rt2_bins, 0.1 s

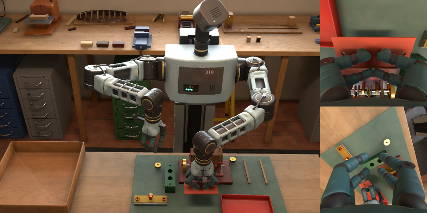R 434 -201 1043, 1 0 -100, -88 48 -1, 18, tips 19 -17 131, 19 17 131, -19 16 131, -19 -16 131. L 540 -16 932, 2 -1 -100, 2 -100 1, 9, tips 19 13 109, 19 -12 108, -19 -7 108, -19 6 108. Base. Camera 1526 -147 2026, -81 -2 -59, -2 100 0

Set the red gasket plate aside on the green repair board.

0 128 129 127 128 128 128 215 128 128 128 128 128 128 128 128 128 128 128 128 125 145 129 128 128 126 255 128 128 128 128 128 128 128 128 128 128 128 128 128 128 128
